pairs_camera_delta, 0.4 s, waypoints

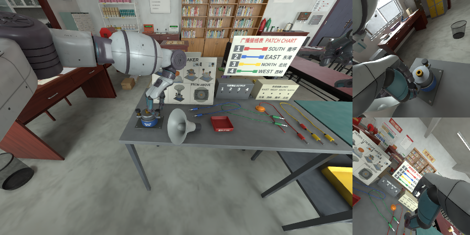R 461 -133 347, 19 43 88, 1 -90 44, 40, tips 22 17 145, 22 99 147, 9 54 93. L -99 -43 618, 0 76 65, 66 -49 57, 21, tips 22 -36 153, 30 -79 154, 6 -77 155. Base. Camera 1273, 0 -75 -66

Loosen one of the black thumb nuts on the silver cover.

R: position x=-2 y=-1 z=+1 rotation rx=+0.0 ry=-0.1 rz=+0.1 grip=+1 thumb thumb_x=-1 thumb_y=+0 thumb_z=+0 index index_x=-1 index_y=+0 index_z=-1 middle middle_x=+0 middle_y=+0 middle_z=+1 | L: position x=-1 y=-1 z=+1 rotation rx=+0.3 ry=+0.6 rz=+1.2 grip=-21 thumb thumb_x=+1 thumb_y=-20 thumb_z=-6 index index_x=+0 index_y=+13 index_z=-4 middle middle_x=+0 middle_y=+7 middle_z=-2 | base forward=+0 left=+0 turn_left=+0.0
